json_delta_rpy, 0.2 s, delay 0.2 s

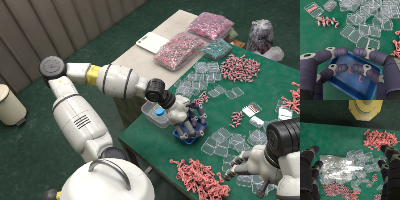R 549 158 279, 0 0 -100, -70 72 0, 202, tips 29 -117 235, 29 116 235, -29 116 235, -29 -116 235. L 450 591 34, 56 -25 -79, -41 -91 0, 14, tips 29 20 211, 29 -19 211, -29 -20 210, -29 20 210. Camera 245 -128 1197, -1 64 -77, 98 -15 -14

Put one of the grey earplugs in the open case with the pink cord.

{"right": {"position": {"x": 0.0, "y": 0.1, "z": 0.0}}, "left": {"position": {"x": 0.3, "y": 0.2, "z": -4.4}}}
